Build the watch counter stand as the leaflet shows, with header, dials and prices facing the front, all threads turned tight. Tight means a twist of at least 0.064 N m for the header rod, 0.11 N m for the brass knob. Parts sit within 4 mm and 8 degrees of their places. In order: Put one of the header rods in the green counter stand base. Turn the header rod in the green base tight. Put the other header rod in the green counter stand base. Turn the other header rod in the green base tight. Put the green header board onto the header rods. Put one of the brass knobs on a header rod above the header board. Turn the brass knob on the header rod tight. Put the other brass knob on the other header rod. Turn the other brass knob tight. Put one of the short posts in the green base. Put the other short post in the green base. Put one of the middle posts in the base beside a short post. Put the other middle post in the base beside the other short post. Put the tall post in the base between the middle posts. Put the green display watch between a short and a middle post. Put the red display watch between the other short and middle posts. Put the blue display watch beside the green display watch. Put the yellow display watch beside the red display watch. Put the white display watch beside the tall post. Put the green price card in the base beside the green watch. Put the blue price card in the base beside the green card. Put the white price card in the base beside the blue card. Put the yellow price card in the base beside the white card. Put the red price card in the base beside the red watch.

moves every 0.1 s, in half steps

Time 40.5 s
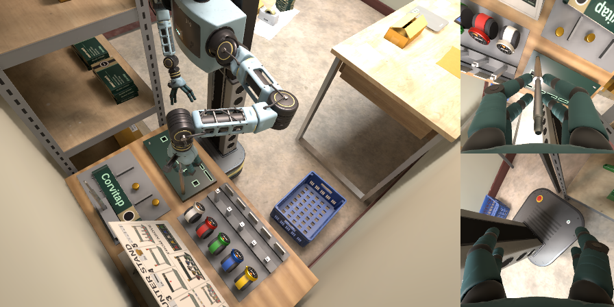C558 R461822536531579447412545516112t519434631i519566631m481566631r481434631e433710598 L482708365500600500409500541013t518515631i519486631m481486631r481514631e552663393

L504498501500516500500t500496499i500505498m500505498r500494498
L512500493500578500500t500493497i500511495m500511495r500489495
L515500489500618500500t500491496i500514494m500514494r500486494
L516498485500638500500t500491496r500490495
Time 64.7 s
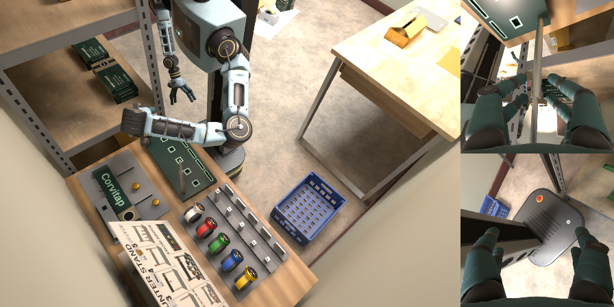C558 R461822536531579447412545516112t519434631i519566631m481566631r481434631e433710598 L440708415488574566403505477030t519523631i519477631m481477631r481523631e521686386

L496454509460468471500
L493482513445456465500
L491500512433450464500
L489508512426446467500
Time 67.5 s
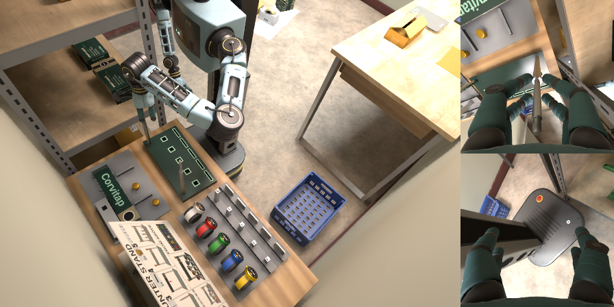C558 R461822536531579447412545516112t519434631i519566631m481566631r481434631e433710598 L446707415500600500467500594013t519515631i519485632m481486631r481515631e513672384

L503500503500492500500i500504499m500503499r500497499
L504500493500554500500t500496498i500509496m500508497r500493497e506496500
L503500486500602500500t500492496i500514493m500513494r500487494e511494499
L502500482500630500500t500491496i500516493m500513494r500487494
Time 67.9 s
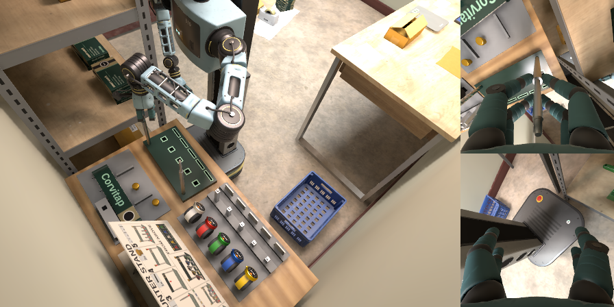C558 R461822536531579447412545516112t519434631i519566631m481566631r481434631e433710598 L446707413500600500493500600009t519513630i519487631m481494628r481507628e513672384

L499498479500642500500t500491497i500516493m500510496r500490496
L495498480500646500500
L488498481500648500500
L485498484500650502500m500508496
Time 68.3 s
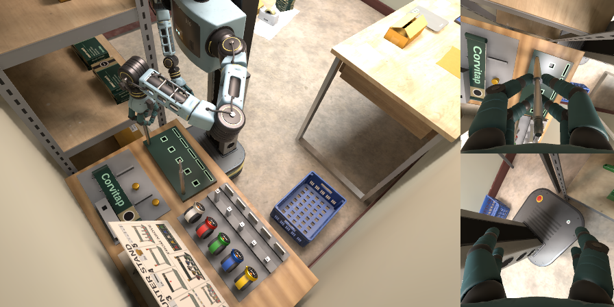C558 R461822536531579447412545516112t519434631i519566631m481566631r481434631e433710598 L445707410500600501567499574009t519513630i519488631m481494628r481506628e514672384

L483498487500650502500
L479498493500650502500e481498501
L478498497500650500500e479496501
L479498501500648500500i500514494m500507496r500493496
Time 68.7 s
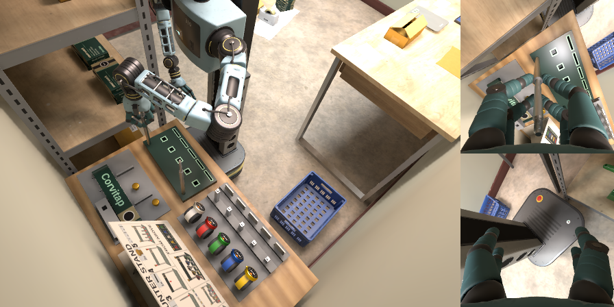C558 R461822536531579447412545516112t519434631i519566631m481566631r481434631e433710598 L441707409500600501600500501009t519513630i519488631m481494628r481506628e511672384

L478498505500648502500
L479498511500648502500
L482498514500650502500
L485498519500650502500
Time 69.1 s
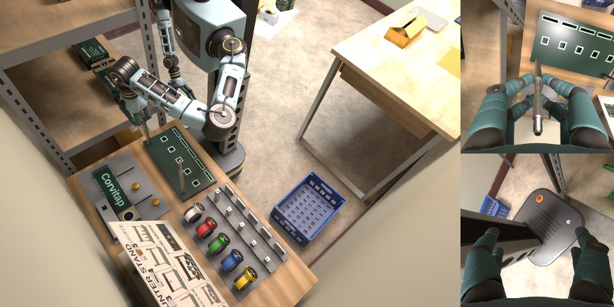C558 R461822536531579447412545516112t519434631i519566631m481566631r481434631e433710598 L438707410500600501569500428009t519513630i519488631m481494628r481506628e508672384

L488498522500650502500e481496503
L492498523500648500500e487496501
L498498524500648500500e489498501
L502500525500648500500e494498500
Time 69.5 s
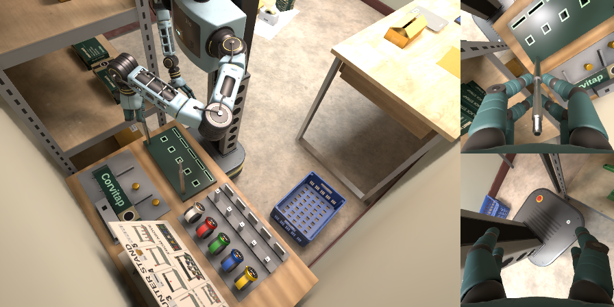C558 R461822536531579447412545516112t519434631i519566631m481566631r481434631e433710598 L437707413500600501505501400009t519513630i519488631m481494628r481506628e505672385

L506500524500650500500
L511500523500650502500
L515498520500650502500
L518500517500648500500
